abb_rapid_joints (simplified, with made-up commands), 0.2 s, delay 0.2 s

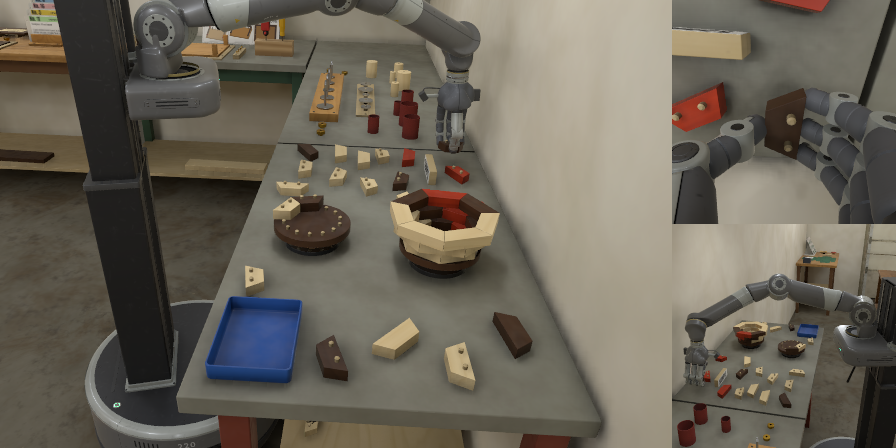R joints 13 71 34 53 -58 73 -78, 807 18 65, 6 -2 -100, 25 97 0, 28, tips 0 -27 175, 30 25 178, 0 24 178, -30 23 178. Torso joints 864. Base. Camera 154 -1326 610, 20 85 -49, 98 -21 3
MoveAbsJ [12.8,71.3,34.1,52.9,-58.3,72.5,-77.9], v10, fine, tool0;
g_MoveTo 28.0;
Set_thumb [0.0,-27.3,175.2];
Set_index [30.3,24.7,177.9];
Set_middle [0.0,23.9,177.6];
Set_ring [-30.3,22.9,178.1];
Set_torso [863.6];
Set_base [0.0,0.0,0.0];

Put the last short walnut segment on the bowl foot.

MoveAbsJ [22.5,59.9,32.9,74.5,-54.4,62.7,-59.0], v500, fine, tool0;
g_MoveTo 13.1;
Set_thumb [0.0,-0.2,164.1];
Set_index [30.3,10.9,173.2];
Set_middle [0.0,11.2,173.4];
Set_ring [-30.3,8.1,172.7];
